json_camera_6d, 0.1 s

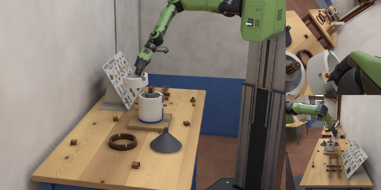R -20 -119 2033, -41 88 23, -26 13 -96, 10, tips 15 34 124, 24 58 126, 6 59 126, -10 43 56. Base. Camera 1643, 0 -94 -34
{"arm": {"position": [-0.020, -0.119, 2.033], "rotation": [0.874, 0.454, -0.171, -0.256, 0.131, -0.958], "gripper": 0.010, "thumb": [0.015, 0.034, 0.124], "index": [0.024, 0.058, 0.126], "middle": [0.006, 0.059, 0.126], "ring": [-0.010, 0.043, 0.056]}, "base": [0.000, 0.000, 0.000]}

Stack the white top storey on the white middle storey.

{"arm": {"position": [-0.014, -0.119, 2.025], "rotation": [0.907, 0.420, -0.037, -0.102, 0.132, -0.986], "gripper": 0.000, "thumb": [0.017, 0.052, 0.118], "index": [0.021, 0.048, 0.122], "middle": [0.006, 0.048, 0.121], "ring": [-0.010, 0.043, 0.056]}, "base": [0.000, 0.000, 0.000]}
